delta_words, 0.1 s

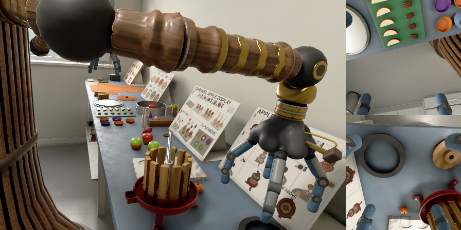R 245 301 486, -5 100 0, -93 -5 37, 170, tips 0 -95 179, 95 0 179, 0 95 179, -94 0 179. L -408 192 1542, 0 100 0, 78 0 -63, 195, tips 0 110 179, 110 0 179, 0 -110 179, -110 0 179. Base. Camera 479, 3 28 96, 100 -9 0

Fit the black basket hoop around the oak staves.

R right 25 down 34 away 24 cw 4 tipright 2 open 1t500500500i500500500m500500500r500500500 L right 0 tipaway 0 B500500500
